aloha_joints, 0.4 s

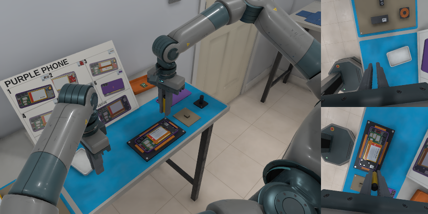R joints 117 8 -111 96 -64 72 159, 558 40 928, 0 0 -100, 99 17 0, 14. L joints 101 64 -87 115 -80 99 -39, 513 372 940, 0 0 -100, 100 -2 0, 13. Torso joints 580. Base. Camera 83 537 1545, 53 -53 -66, -70 -71 0
[1.770, 1.123, -1.523, 2.015, -1.398, 1.736, -0.685, 0.10, 2.040, 0.147, -1.944, 1.670, -1.119, 1.261, 2.767, 0.11, 0.580, 0.000, 0.000, 0.000]

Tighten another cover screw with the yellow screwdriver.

[1.770, 1.124, -1.522, 2.017, -1.398, 1.737, -0.684, 0.10, 1.968, 0.174, -1.836, 1.672, -1.198, 1.355, 2.041, 0.00, 0.580, 0.000, 0.000, 0.000]
